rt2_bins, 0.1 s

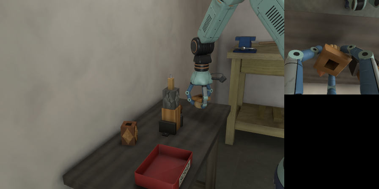R 286 -358 83, -1 1 -100, 62 79 0, 50, tips 0 -34 146, 29 16 146, -28 16 146. Camera 233 638 469, 29 -90 -33, -95 -29 -5

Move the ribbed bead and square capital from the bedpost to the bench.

0 128 128 117 128 128 126 191 128 128 128 128 128 128 128 128 128
